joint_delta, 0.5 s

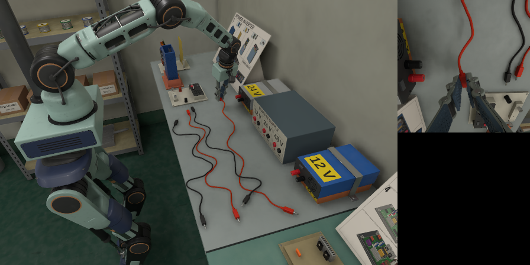R joints -4 68 25 68 -12 48 -85, 599 258 73, -8 24 -97, -96 -29 1, 12. Torso joints 407. Base. Camera 267 -780 731, 16 76 -63, 96 -25 -7

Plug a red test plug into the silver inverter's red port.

R476464449558551409692488 B500500500
